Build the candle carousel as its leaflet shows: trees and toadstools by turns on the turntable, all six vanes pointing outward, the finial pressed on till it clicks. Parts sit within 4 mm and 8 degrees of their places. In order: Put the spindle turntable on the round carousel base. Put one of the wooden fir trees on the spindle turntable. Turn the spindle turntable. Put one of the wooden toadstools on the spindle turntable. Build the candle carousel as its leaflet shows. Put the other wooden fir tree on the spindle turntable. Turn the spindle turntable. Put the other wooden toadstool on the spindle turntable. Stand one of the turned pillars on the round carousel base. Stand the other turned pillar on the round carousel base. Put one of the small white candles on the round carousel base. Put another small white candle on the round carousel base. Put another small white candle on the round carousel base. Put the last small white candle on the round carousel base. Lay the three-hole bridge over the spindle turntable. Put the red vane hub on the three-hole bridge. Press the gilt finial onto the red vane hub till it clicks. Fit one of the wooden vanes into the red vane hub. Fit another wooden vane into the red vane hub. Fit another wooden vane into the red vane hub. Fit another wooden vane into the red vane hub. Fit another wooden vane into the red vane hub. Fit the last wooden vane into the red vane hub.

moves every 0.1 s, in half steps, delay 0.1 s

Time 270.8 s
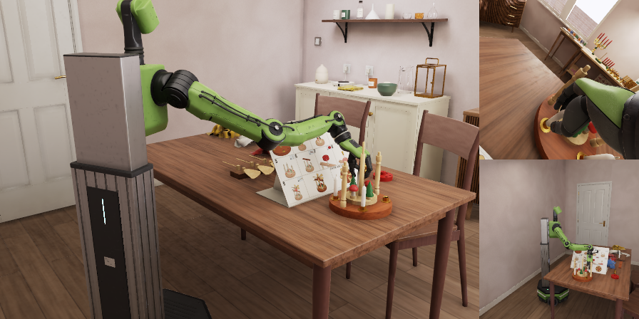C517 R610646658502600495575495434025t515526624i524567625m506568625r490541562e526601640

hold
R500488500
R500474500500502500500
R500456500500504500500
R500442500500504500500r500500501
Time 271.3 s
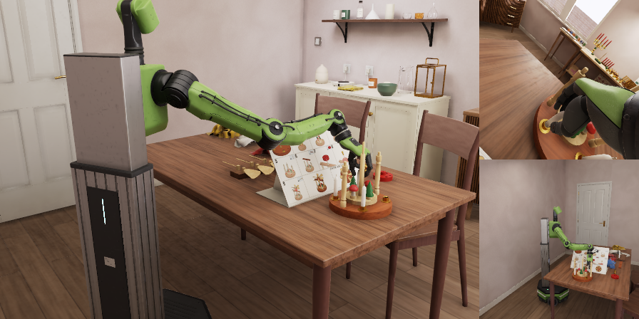C517 R610643658502600494574495433026t515526624i524567625m506568626r490541565e526599639

R499426506502504500500
R498416514504502501500
R496408529508498501500
R494408545510494503500
R492416562515488504500
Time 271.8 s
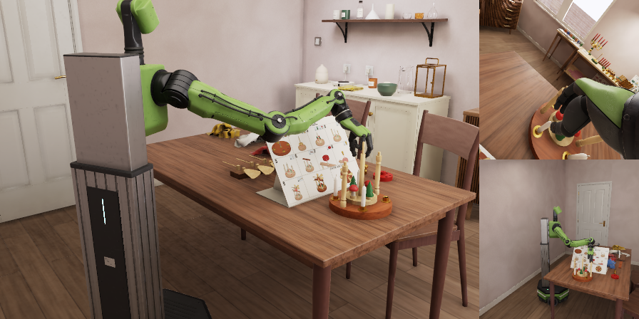C517 R610624662502600498573497432026t515526624i524567625m506567626r490541566e529594641

R490426574517482506500
R489436584517478504500
R488444588515476504500
R484450593515474504500
R481456597512470502500
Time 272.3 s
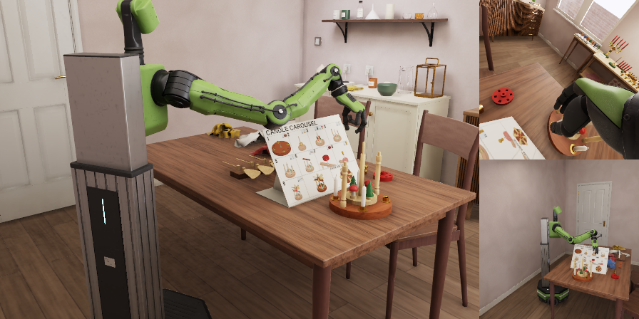C517 R606604684496599512584510447026t515526624i524567625m506567626r490541566e530584656

R479464602510468501500
R477470602510468499500
R471476603508466499500
R467482603506466497500
R465490603504464497500
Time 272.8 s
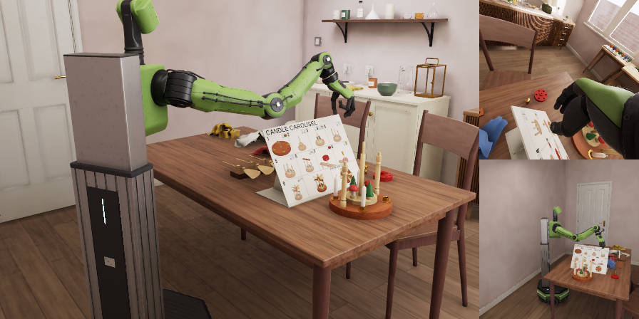C517 R599595711491598519596514476026t515526624i524567625m506567626r490541566e527580670

R463496602503464496500
R459502600501464494500
R457510599501466494500
R452518595499466494500
R450526591499466494500
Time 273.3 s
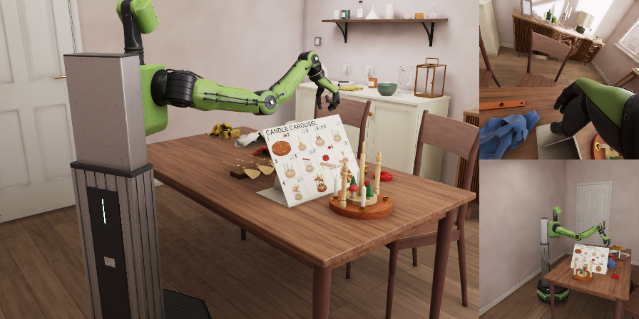C517 R589596734489598517599510505026t515526624i524567625m506567626r490541566e521580680

R447534588499466492500
R445542584499466490500
R440550579497466490500
R439556573497466492500
R438564567497468490500
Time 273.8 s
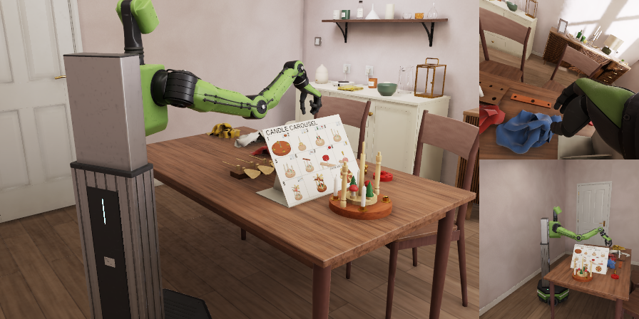C517 R573607758492599511592503539026t515526624i524567625m506567626r490541566e510589691

R437570559499468490500
R436574551499470490500
R439574542499472490500
R446570531499476490500
R454564520501480492500
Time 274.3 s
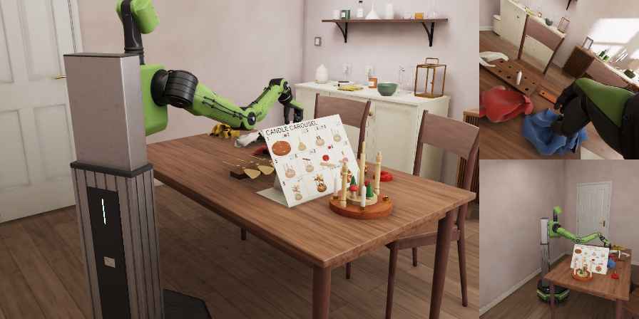C517 R558624770498600508579497561026t515526624i524567625m506567626r490541566e501599693

R463550513501484494500
R473540508499488494500
R486522504
R494508501
R498500500500500500500
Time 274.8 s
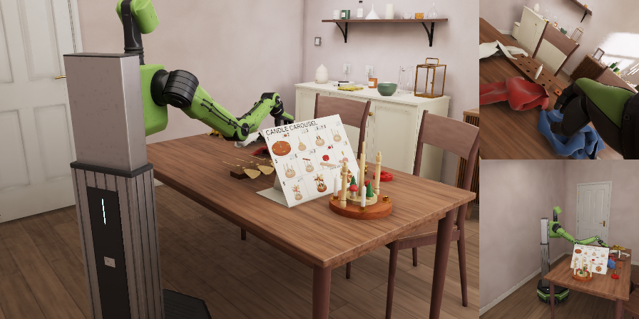C517 R550637773503600508570492571026t515526624i524567625m506567626r490541566e495608691

hold
hold
B507500500
B520500500
B535500500
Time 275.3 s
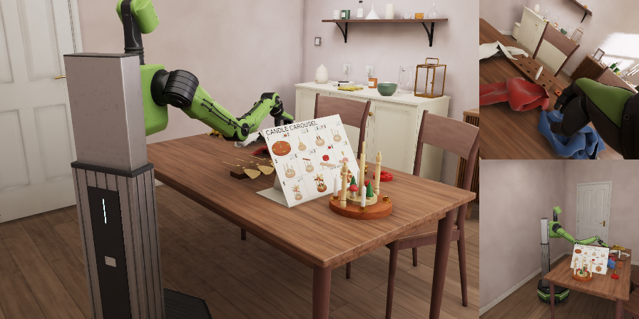C517 R550636774503600508570492571026t515526624i524567625m506567626r490541566e496608691

B547500500
B556500499
B560500499
B560500499
B558500500
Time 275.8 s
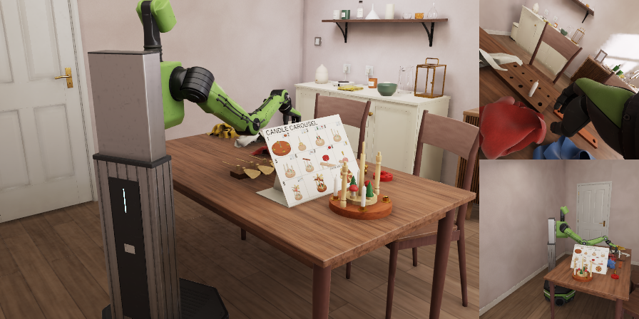C517 R565637802503600508570492571026t515526624i524567625m506567626r490541566e510608719

B551500500
B541500500
B527500500
B513500500
hold
